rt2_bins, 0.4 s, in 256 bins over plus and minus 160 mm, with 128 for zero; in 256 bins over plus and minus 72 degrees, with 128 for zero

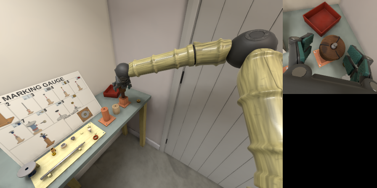R 770 196 163, 60 26 -76, 41 -91 1, 86. Base. Camera 139 6 536, 83 6 -56, 8 -100 0

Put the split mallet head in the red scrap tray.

0 130 127 128 128 128 128 149 128 128 128
